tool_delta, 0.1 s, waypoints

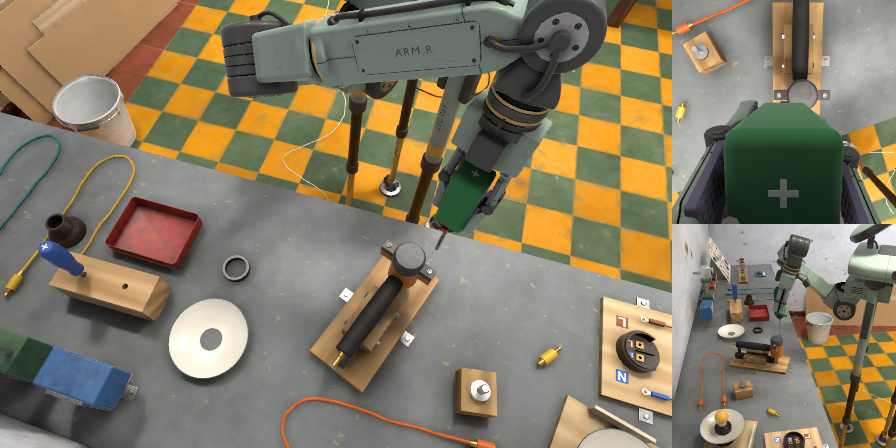R 167 494 290, -15 97 -20, -80 0 61, 42. Base. Camera 824, 0 89 47, 100 0 0

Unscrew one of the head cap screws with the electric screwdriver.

R512491527501501500490 B500500500
